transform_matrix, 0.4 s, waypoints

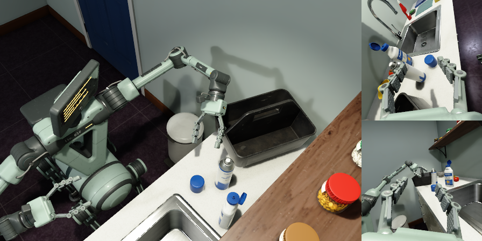R 420 -141 193, 30 94 15, 89 -22 -39, 76. L 557 298 174, 46 -73 -51, -88 -29 -37, 84. Camera 924 -178 1129, -43 40 -81, 68 73 0
right matrix: 0.334 0.893 0.303 0.420 -0.255 -0.224 0.941 -0.141 0.908 -0.391 0.153 0.193; gripper: 0.076
left matrix: -0.125 -0.881 0.455 0.557 -0.620 -0.289 -0.730 0.298 0.775 -0.374 -0.510 0.174; gripper: 0.084

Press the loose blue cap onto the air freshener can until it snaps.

right matrix: 0.305 0.908 0.288 0.456 -0.190 -0.238 0.953 -0.067 0.933 -0.345 0.099 0.189
left matrix: 0.111 -0.737 0.667 0.579 -0.400 -0.647 -0.648 0.321 0.910 -0.195 -0.367 0.161
